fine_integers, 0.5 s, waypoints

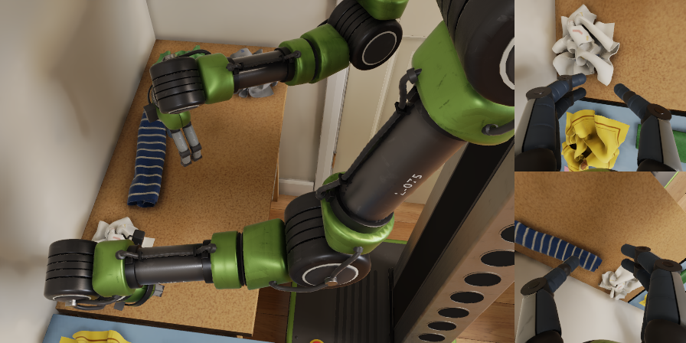R 479 -37 926, 0 0 -100, -64 77 0, 60, tips 0 -39 145, 12 37 147, -12 38 146. L 528 223 848, 30 -36 -88, -94 4 -34, 40, tips 0 29 146, 12 -28 147, -12 -28 147. Base. Camera 223 535 1697, 10 -56 -82, -99 -14 -3
47858,-3726,92610,10636,-29529,-12,5968,0,-3905,14521,1152,3738,14683,-1151,3809,14639,52831,22312,84769,20296,-22563,7538,3959,0,2874,14583,1151,-2807,14655,-1152,-2784,14677,0,0,0

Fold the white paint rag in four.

47856,-3728,92605,10633,-29520,-24,5962,0,-3899,14526,1151,3758,14686,-1152,3773,14635,52315,21879,82481,24380,-16034,6108,4000,0,2901,14588,1152,-2816,14709,-1151,-2837,14703,-6,-2,-1
